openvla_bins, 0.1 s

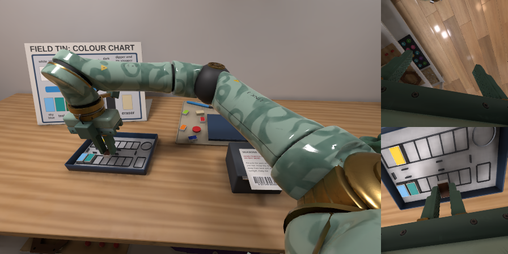R -232 62 434, 0 79 61, 100 4 -5, 18. L -340 322 12, 2 80 60, -69 44 -57, 110. Base. Head -46 37. Camera 368, 0 -79 -61

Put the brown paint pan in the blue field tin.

128 129 129 128 128 128 0 128 128 128 128 128 128 255 128 128 128 128 128
